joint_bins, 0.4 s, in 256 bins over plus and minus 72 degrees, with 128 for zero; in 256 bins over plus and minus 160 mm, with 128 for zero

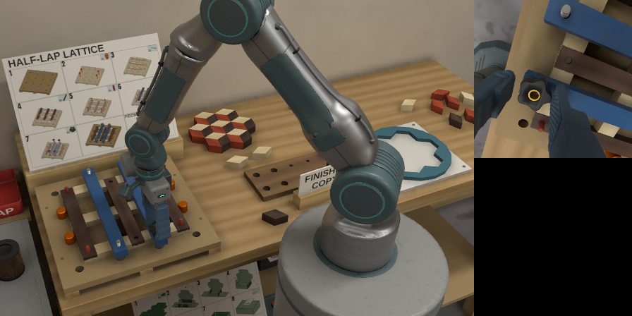R joints -45 36 119 1 25 130, 360 337 98, 0 1 -100, 100 9 0, 47. Torso joints 298. Base. Camera -655 604 1077, 72 -34 -60, -41 -91 2

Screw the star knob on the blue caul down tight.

124 129 127 127 129 49 134 128 128 128 128
